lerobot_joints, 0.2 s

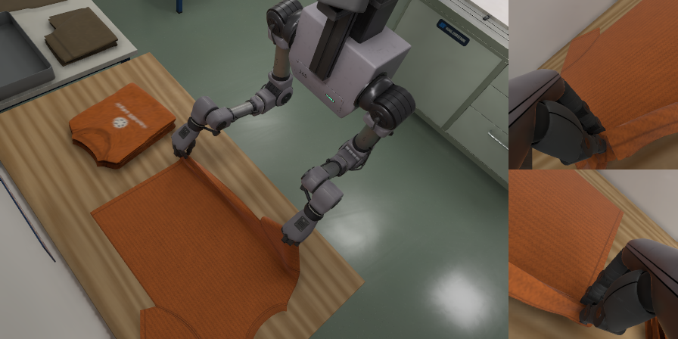R joints -12 -4 113 -4 -67 -2, 399 -252 60, -5 0 -100, 100 -1 -5, 1, tips 14 36 125, 21 50 126, 5 53 126, -11 47 122, -28 48 109. L joints -16 -6 134 -4 -84 -5, 351 254 155, -5 0 -100, -100 0 5, 0, tips 14 -37 125, 21 -50 126, 5 -49 126, -11 -47 122, -28 -48 109. Torso joints 554. Base. Camera 928 443 1362, -45 -31 -84, -74 65 16
{"right_j1.pos": -12.1, "right_j2.pos": -4.4, "right_j3.pos": 112.8, "right_j4.pos": -3.7, "right_j5.pos": -66.8, "right_j6.pos": -1.5, "right_grip.pos": 1, "right_thumb_x.pos": 14.2, "right_thumb_y.pos": 36.0, "right_thumb_z.pos": 125.4, "right_index_x.pos": 20.7, "right_index_y.pos": 50.4, "right_index_z.pos": 125.6, "right_middle_x.pos": 5.0, "right_middle_y.pos": 53.2, "right_middle_z.pos": 126.2, "right_ring_x.pos": -10.8, "right_ring_y.pos": 47.3, "right_ring_z.pos": 122.0, "right_little_x.pos": -28.3, "right_little_y.pos": 48.1, "right_little_z.pos": 108.8, "left_j1.pos": -16.1, "left_j2.pos": -6.2, "left_j3.pos": 134.4, "left_j4.pos": -3.9, "left_j5.pos": -84.1, "left_j6.pos": -4.6, "left_grip.pos": 0, "left_thumb_x.pos": 13.9, "left_thumb_y.pos": -37.3, "left_thumb_z.pos": 125.1, "left_index_x.pos": 20.7, "left_index_y.pos": -50.2, "left_index_z.pos": 125.6, "left_middle_x.pos": 5.0, "left_middle_y.pos": -49.0, "left_middle_z.pos": 125.5, "left_ring_x.pos": -10.8, "left_ring_y.pos": -47.2, "left_ring_z.pos": 122.0, "left_little_x.pos": -28.2, "left_little_y.pos": -47.9, "left_little_z.pos": 109.2, "t1.pos": 553.5, "forward.pos": 0.0, "left.pos": 0.0, "turn_left.pos": 0.0}

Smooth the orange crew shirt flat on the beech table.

{"right_j1.pos": -10.6, "right_j2.pos": -4.0, "right_j3.pos": 112.3, "right_j4.pos": -3.2, "right_j5.pos": -68.4, "right_j6.pos": -1.8, "right_grip.pos": 0, "right_thumb_x.pos": 21.3, "right_thumb_y.pos": 82.0, "right_thumb_z.pos": 99.4, "right_index_x.pos": 18.7, "right_index_y.pos": 25.1, "right_index_z.pos": 112.5, "right_middle_x.pos": 5.0, "right_middle_y.pos": 38.7, "right_middle_z.pos": 118.7, "right_ring_x.pos": -10.4, "right_ring_y.pos": 47.9, "right_ring_z.pos": 122.0, "right_little_x.pos": -28.7, "right_little_y.pos": 47.9, "right_little_z.pos": 108.8, "left_j1.pos": -10.7, "left_j2.pos": -6.3, "left_j3.pos": 131.8, "left_j4.pos": -4.6, "left_j5.pos": -87.2, "left_j6.pos": -4.6, "left_grip.pos": 0, "left_thumb_x.pos": 21.5, "left_thumb_y.pos": -80.9, "left_thumb_z.pos": 100.4, "left_index_x.pos": 18.6, "left_index_y.pos": -25.0, "left_index_z.pos": 112.5, "left_middle_x.pos": 5.0, "left_middle_y.pos": -36.7, "left_middle_z.pos": 118.6, "left_ring_x.pos": -10.4, "left_ring_y.pos": -47.8, "left_ring_z.pos": 122.0, "left_little_x.pos": -28.3, "left_little_y.pos": -47.9, "left_little_z.pos": 109.2, "t1.pos": 553.5, "forward.pos": 0.0, "left.pos": -0.1, "turn_left.pos": 0.0}
